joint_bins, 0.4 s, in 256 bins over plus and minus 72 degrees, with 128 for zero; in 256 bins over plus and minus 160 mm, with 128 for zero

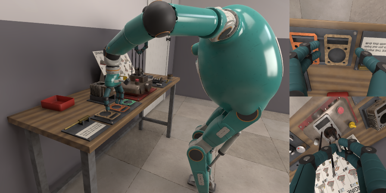R joints 108 38 -63 94 83 -93 20, 519 10 963, 18 8 -98, 51 84 17, 0, tips 0 -8 145, 12 9 147, -12 3 145. L joints 63 88 -61 103 86 -68 -57, 444 414 756, 0 0 -100, 0 100 0, 71, tips 0 45 146, 12 -43 147, -12 -43 147. Torso joints 420. Base. Camera 7 1038 1063, 39 -86 -33, -91 -42 4

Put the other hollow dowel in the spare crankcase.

124 132 116 152 98 137 148 0 128 128 128 128 128 128 128 128 128 128 128 128 128 128 128 128 143 128 128 128 128 128 128 128 128 128 128 128 128 128
